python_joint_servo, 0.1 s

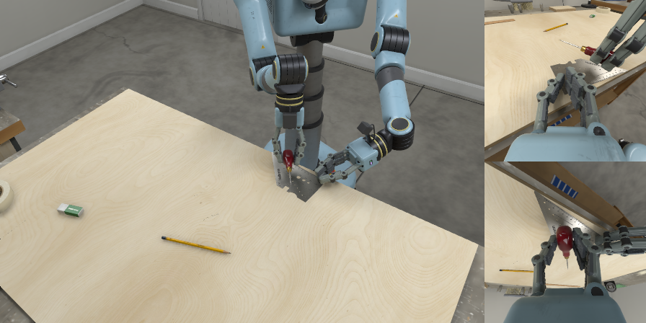R joints 42 -4 89 -7 -112 11, 600 -227 54, 27 -5 -96, 21 98 1, 28. L joints 56 -17 26 68 -59 87, 664 -159 36, 24 -94 -26, -97 -25 0, 3. Torso joints 401. Camera 1296 -418 738, -72 7 -69, 15 99 -5
right.servo_j([0.728, -0.065, 1.560, -0.115, -1.961, 0.185])
right.gripper.move(0.028)
left.servo_j([0.979, -0.295, 0.452, 1.187, -1.026, 1.526])
left.gripper.move(0.003)
torso.move(0.401)

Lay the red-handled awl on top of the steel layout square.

right.servo_j([0.733, -0.062, 1.551, -0.111, -1.958, 0.185])
right.gripper.move(0.022)
left.servo_j([0.992, -0.295, 0.418, 1.191, -1.014, 1.510])
left.gripper.move(0.006)
